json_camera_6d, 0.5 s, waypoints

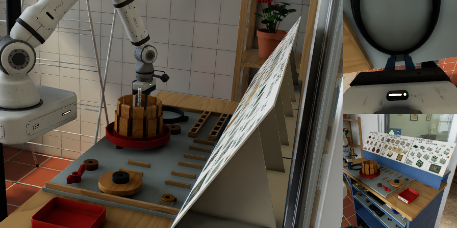R -107 -15 1779, -5 94 34, -39 29 -87, 24. Base. Camera 604, 6 -94 -33
{"arm": {"position": [-0.107, -0.015, 1.779], "rotation": [0.920, 0.176, -0.350, -0.388, 0.291, -0.875], "gripper": 0.024}, "base": [0.000, 0.000, 0.000]}

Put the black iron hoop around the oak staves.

{"arm": {"position": [-0.106, -0.024, 1.777], "rotation": [0.920, 0.174, -0.350, -0.388, 0.295, -0.873], "gripper": 0.000}, "base": [0.000, 0.000, 0.000]}
